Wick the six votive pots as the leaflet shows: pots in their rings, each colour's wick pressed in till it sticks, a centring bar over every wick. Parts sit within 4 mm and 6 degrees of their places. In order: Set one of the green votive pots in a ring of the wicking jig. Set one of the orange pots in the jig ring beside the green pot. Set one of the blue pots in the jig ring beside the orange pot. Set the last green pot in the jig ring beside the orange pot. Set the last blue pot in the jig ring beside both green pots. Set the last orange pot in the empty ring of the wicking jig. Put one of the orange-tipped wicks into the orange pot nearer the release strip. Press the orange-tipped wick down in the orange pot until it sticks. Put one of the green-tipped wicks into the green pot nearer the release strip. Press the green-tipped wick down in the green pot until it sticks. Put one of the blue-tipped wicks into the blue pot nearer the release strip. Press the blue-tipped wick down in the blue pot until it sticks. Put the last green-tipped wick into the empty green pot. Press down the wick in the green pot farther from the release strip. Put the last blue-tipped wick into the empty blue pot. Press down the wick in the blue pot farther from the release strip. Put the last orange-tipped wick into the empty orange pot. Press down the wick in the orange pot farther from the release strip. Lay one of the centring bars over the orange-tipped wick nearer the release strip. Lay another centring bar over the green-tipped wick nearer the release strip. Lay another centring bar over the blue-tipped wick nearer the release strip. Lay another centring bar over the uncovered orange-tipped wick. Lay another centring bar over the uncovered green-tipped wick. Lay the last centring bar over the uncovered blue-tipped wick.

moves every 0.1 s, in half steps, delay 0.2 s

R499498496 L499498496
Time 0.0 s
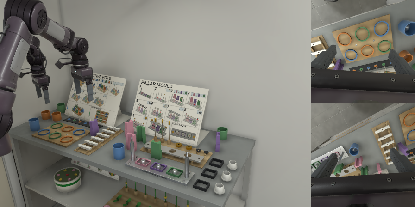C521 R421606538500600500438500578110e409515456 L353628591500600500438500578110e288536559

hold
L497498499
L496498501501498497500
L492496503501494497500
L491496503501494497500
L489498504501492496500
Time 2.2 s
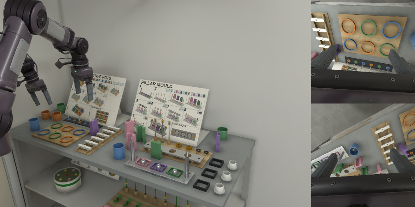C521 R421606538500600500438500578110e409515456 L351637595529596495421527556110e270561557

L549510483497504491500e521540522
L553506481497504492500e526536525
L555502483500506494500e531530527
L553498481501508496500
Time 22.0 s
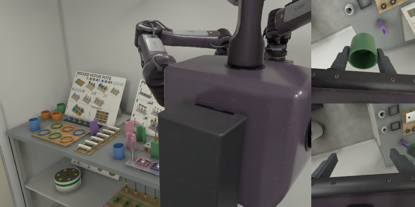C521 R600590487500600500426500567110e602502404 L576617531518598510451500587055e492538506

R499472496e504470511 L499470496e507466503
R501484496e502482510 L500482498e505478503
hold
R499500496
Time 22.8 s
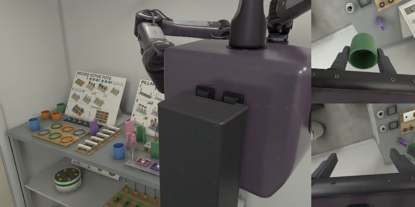C521 R600583488500600500426500567110e602493405 L576610531518598510451500587055e492529506

B499504500
B498508500
B497512500
B496517500
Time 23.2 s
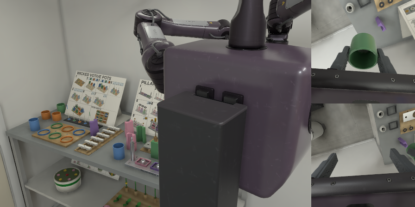C521 R599583488500600500426500567110e602493405 L575610531518598511451500587055e492529507

L498496498 B495521500
B494525500
B494528500
B493531500
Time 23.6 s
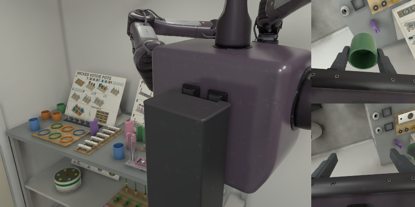C521 R592583492500600500426500567110e595493409 L568610535518598510451500587055e485529510

B492535500
B491539500
B490542500
B489544501
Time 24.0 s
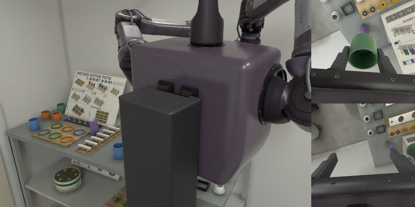C521 R579583499500600500426500567110e583493416 L555610543518598510451500587055e473529517

B489547501
B489549500
B488551500
B488553500
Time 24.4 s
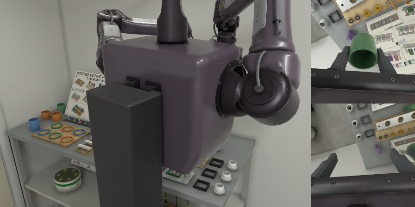C521 R560583509500600500426500567110e565493426 L536610553518598511450500587055e455529526

B488555500
B487557500
B486558500
B486558500
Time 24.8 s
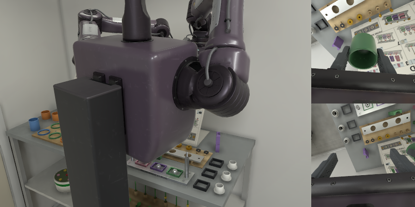C521 R539583521500600500426500567110e544493437 L515610564518598510450500587055e434529538

B487558500
B487558501
B487558500
B486558500
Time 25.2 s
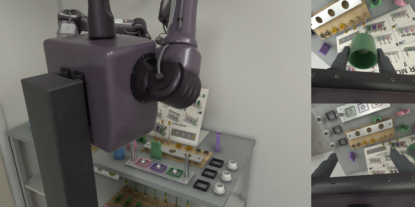C521 R516583534500600500426500567110e521493450 L492610577518598511450500587055e411529551

B486558500
B487556500
B488555500
B488553501
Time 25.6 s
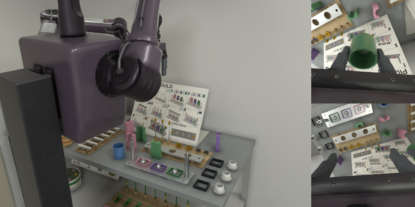C521 R493583547500600500426500567110e498493463 L469610590518598510450500587055e388529564

B488551500
B488548500
B489546500
B490544500
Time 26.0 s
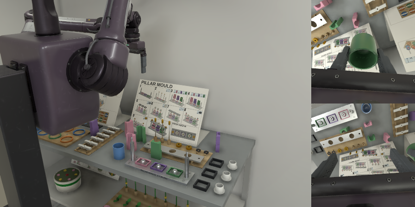C521 R472583559500600500426500567110e477493475 L448610602518598510450500587055e367529576

B491542500
B491538500
B492534500
B493531500
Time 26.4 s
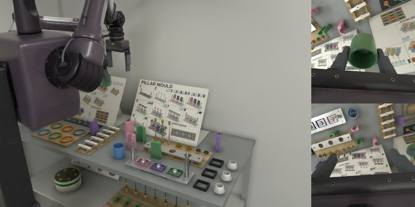C521 R454583568500600500426500567110e459493484 L430610611518598511450500587055e349529585

B494528500
B495524500
B495519500
B496515500
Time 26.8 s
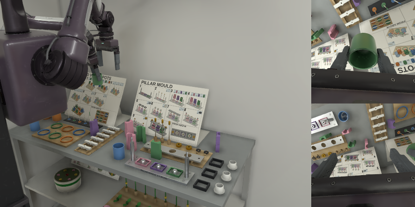C521 R442583575500600500426500567110e446493491 L418610618518598510450500587055e336529592

B497511500
B499508500
hold
hold
